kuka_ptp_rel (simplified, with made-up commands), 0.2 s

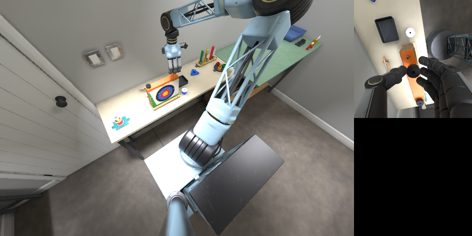R joints 76 38 73 109 -39 66 -151, 593 -234 309, -3 2 -100, -95 30 3, 31, tips 0 -27 176, 30 22 178, 0 27 179, -30 21 178. Torso joints 680. Base. Camera -7 164 864, 40 -29 -87, -59 -81 0

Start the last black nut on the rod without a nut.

PTP_REL {A1 -0.88, A2 2.39, A3 -0.91, A4 -1.23, A5 -2.51, A6 0.66, A7 -4.91}
GRIP(16.1)
SET_thumb({thumb_x 0.0, thumb_y -1.5, thumb_z 0.1})
SET_middle({middle_x 0.0, middle_y 1.4, middle_z 0.7})
